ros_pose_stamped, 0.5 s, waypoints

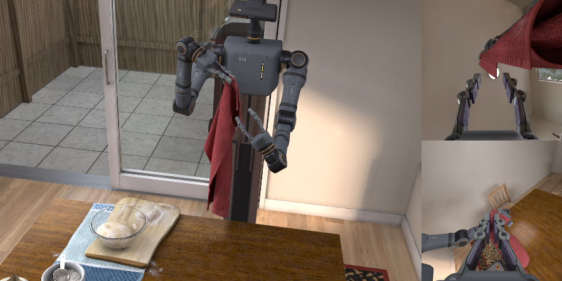R 498 -61 746, 34 85 -41, 78 -50 -39, 4. L 549 16 611, -22 -64 73, 17 -77 -62, 47. Camera 2259 110 1376, -88 -12 -46, -15 99 4
right_pose: {position: {x: 0.4983, y: -0.0614, z: 0.7465}, orientation: {x: -0.780, y: -0.310, z: -0.374, w: 0.396}}
right_gripper: {position: 0.0043}
left_pose: {position: {x: 0.5490, y: 0.0161, z: 0.6109}, orientation: {x: 0.134, y: 0.339, z: -0.930, w: 0.044}}
left_gripper: {position: 0.0474}

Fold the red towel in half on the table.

right_pose: {position: {x: 0.4982, y: -0.0613, z: 0.7467}, orientation: {x: -0.779, y: -0.311, z: -0.374, w: 0.395}}
right_gripper: {position: 0.0000}
left_pose: {position: {x: 0.5459, y: 0.0094, z: 0.6214}, orientation: {x: 0.134, y: 0.339, z: -0.930, w: 0.044}}
